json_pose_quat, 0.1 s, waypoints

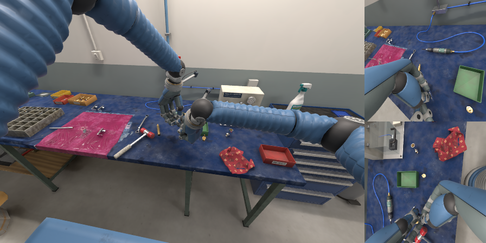R 701 126 174, 57 73 -38, 3 -49 -87, 0, tips 27 62 198, 30 84 200, 11 70 110, -18 66 98. L 756 146 172, -21 -31 -93, -53 -76 37, 3, tips 27 -62 196, 37 -91 199, 8 -92 198, -22 -93 194. Camera 110 14 640, 79 13 -59, 16 -99 0
{"right": {"position": [0.701, 0.126, 0.174], "rotation": [0.488, -0.819, 0.138, -0.268], "gripper": 0.000, "thumb": [0.027, 0.062, 0.198], "index": [0.030, 0.084, 0.200], "middle": [0.011, 0.070, 0.110], "ring": [-0.018, 0.066, 0.098]}, "left": {"position": [0.756, 0.146, 0.172], "rotation": [0.182, 0.936, -0.296, -0.057], "gripper": 0.003, "thumb": [0.027, -0.062, 0.196], "index": [0.037, -0.091, 0.199], "middle": [0.008, -0.092, 0.198], "ring": [-0.022, -0.093, 0.194]}}

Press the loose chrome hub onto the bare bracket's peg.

{"right": {"position": [0.704, 0.131, 0.171], "rotation": [0.491, -0.816, 0.138, -0.271], "thumb": [0.027, 0.065, 0.198], "index": [0.031, 0.081, 0.199]}, "left": {"position": [0.756, 0.145, 0.172], "rotation": [0.182, 0.936, -0.296, -0.058], "gripper": 0.000, "thumb": [0.028, -0.084, 0.188], "index": [0.036, -0.073, 0.192], "middle": [0.008, -0.084, 0.194], "ring": [-0.022, -0.090, 0.193]}}
